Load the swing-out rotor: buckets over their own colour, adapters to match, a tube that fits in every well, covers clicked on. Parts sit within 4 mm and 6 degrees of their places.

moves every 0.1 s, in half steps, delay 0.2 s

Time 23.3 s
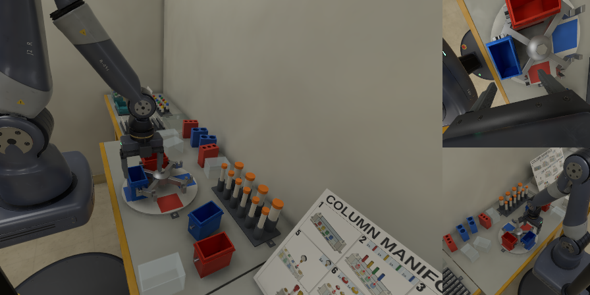C530 R462611384500600501587499550100e423479368

R583504431
R583506431
R583508431
R583508429500502500500
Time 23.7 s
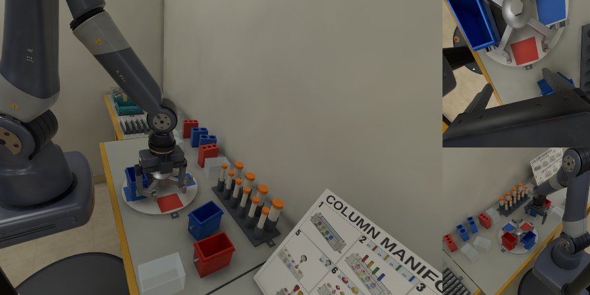C530 R477612371500600501587499550109e431482364

R581508431
R583508429
R581508431
R581510431
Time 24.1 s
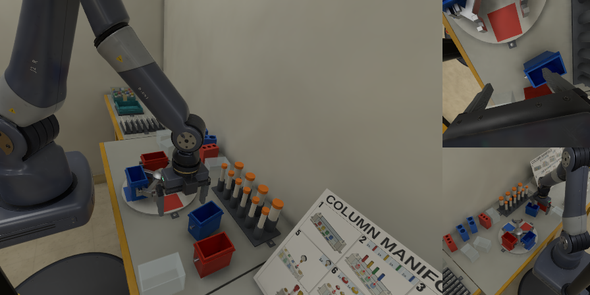C530 R495613356500600501587500549109e443487358

R578512433
R565512446
R548510460
R528508474
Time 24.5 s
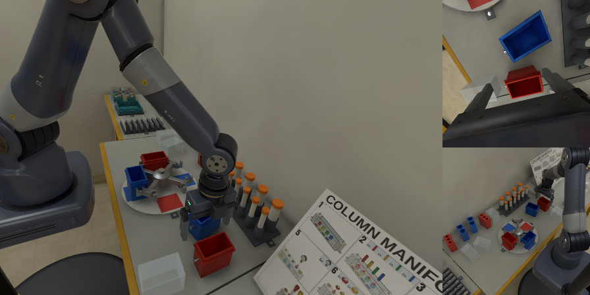C530 R514616340500600501587500549109e456496349

R513508487
R504504496
hold
hold
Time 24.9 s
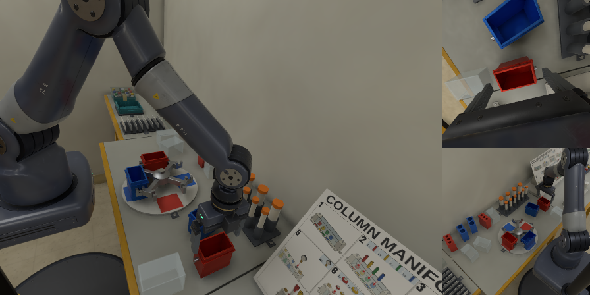C530 R518618336500600500587500549109e459499347

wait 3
R498500502
hold
hold
R498498500
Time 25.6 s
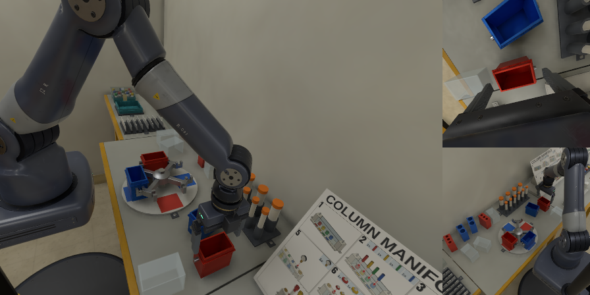C530 R518618337500600500587500549109e459499347

hold
R498500500
R496510498
R494522495500502498500
R494528495
R496528500
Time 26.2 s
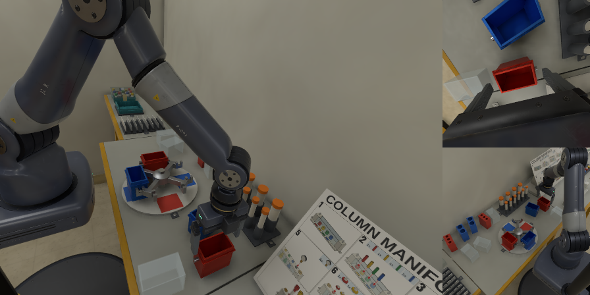C530 R518620336501600500587499549109e460500347

R498522502
R498514500
hold
R500500500
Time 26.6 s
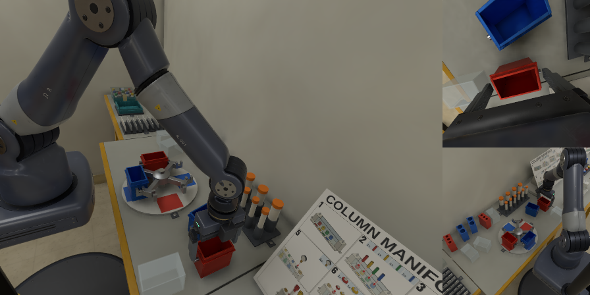C530 R517625336501600500587499548109e462502346

R500498502500500500478
hold
hold
hold
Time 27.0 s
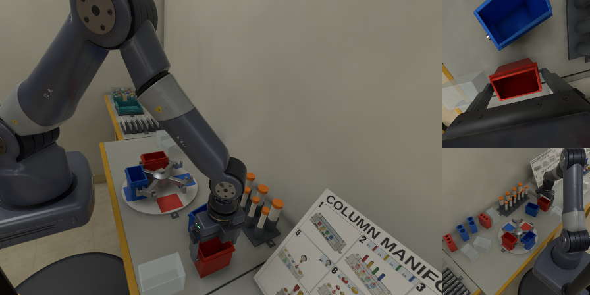C530 R517625336501600500587499548096e463502346

hold
hold
R498498500500500500493
R498498500500500500504
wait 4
R500470500
R500440500
R500416500
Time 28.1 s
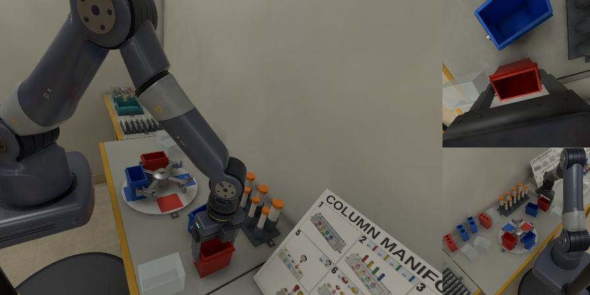C530 R517625336501600500587499549093e463502346

R496408502
R489426511
R478452526500498500500
R459472552
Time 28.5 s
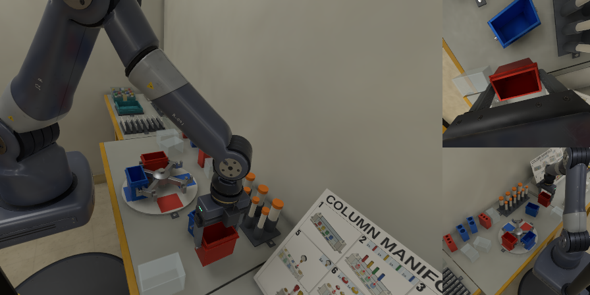C530 R517608337501600500587499548093e452493349

R443480573
R434486584
R432488584
R434490584
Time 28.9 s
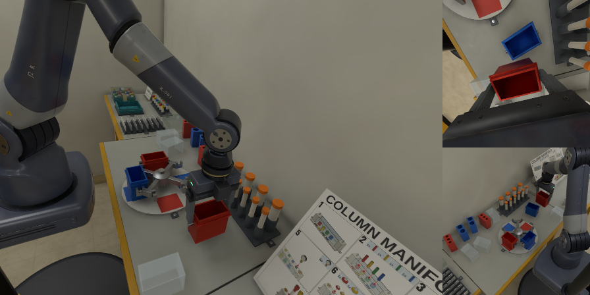C530 R507602349501600500587499549093e442487355

R432492584502498500500
R432494584
R434494582
R436496581
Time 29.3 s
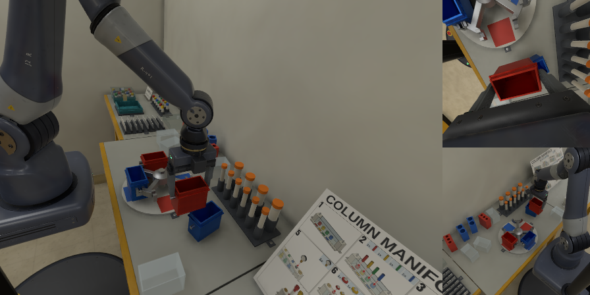C530 R493601368501600501587499550093e432482362

R441502575
R459514554
R477522528500498502500
R491522509
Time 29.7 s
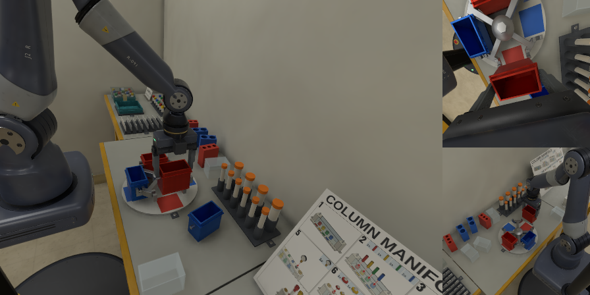C530 R481601383501600501587499550093e426480366

R498516502
hold
hold
R500498498
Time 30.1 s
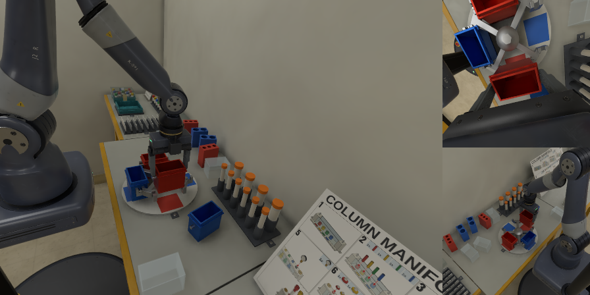C530 R478606387500600501586499551093e428481369

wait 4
R500498498
hold
hold
hold
R500500500
R500504500500502498500
R500510500
